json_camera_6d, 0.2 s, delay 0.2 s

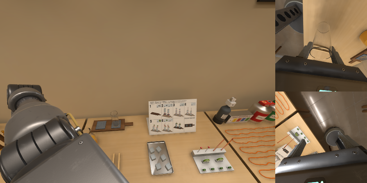R 596 383 277, 0 80 60, -20 59 -79, 110. L -320 454 573, 33 73 60, -12 -59 80, 60. Base. Head 41 37. Camera 856, 0 -80 -60
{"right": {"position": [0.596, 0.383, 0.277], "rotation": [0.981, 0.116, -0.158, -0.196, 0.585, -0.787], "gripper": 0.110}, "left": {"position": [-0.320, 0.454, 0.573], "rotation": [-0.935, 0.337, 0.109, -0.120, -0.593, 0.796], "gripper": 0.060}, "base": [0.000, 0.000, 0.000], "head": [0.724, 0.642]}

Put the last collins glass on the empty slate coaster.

{"right": {"position": [0.597, 0.384, 0.277], "rotation": [0.981, 0.116, -0.158, -0.196, 0.586, -0.786], "gripper": 0.110}, "left": {"position": [-0.298, 0.393, 0.579], "rotation": [-0.934, 0.339, 0.112, -0.120, -0.594, 0.795], "gripper": 0.050}, "base": [0.000, 0.000, 0.000], "head": [0.724, 0.642]}
